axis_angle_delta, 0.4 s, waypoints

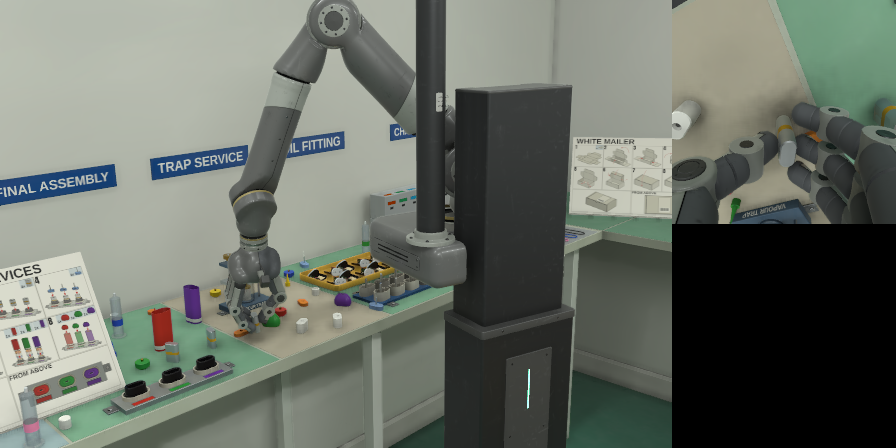R 301 379 852, 20 -4 -98, 18 98 0, 11, tips 0 -17 175, 30 15 178, 0 18 178, -30 15 178. Base. Camera -1122 881 1434, 87 -43 -24, -45 -89 -3

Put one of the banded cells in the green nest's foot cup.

position: -3.1 4.8 3.1; rotation: 0.04 -0.01 -1.00 14.1; gripper: 0.0; thumb: 0.0 0.2 -0.1; index: 0.0 0.0 0.0; middle: 0.0 -0.5 -0.2; ring: 0.0 0.0 0.0
